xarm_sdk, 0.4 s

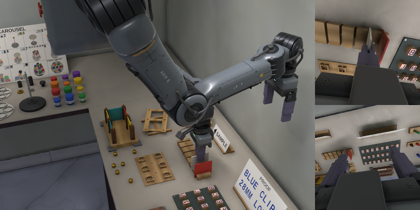R 546 -98 368, 0 0 -100, 0 -100 0, 94. L 377 91 70, 0 0 -100, 0 -100 0, 3. Base. Camera -81 -958 1035, 23 81 -54, 96 -29 -3
right.set_servo_cartesian([546.1, -97.5, 368.1, -180.0, 0.0, 0.0])
right.set_gripper_position(850)
left.set_servo_cartesian([377.0, 90.7, 70.4, -179.9, -0.3, 0.0])
left.set_gripper_position(25)
base.move(0.0, 0.0, 0.0)

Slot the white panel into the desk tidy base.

right.set_servo_cartesian([546.3, -97.1, 368.2, -180.0, 0.0, 0.0])
left.set_servo_cartesian([351.7, 127.2, 121.0, -180.0, -0.1, 0.1])
left.set_gripper_position(0)
base.move(-0.1, 0.0, 0.0)
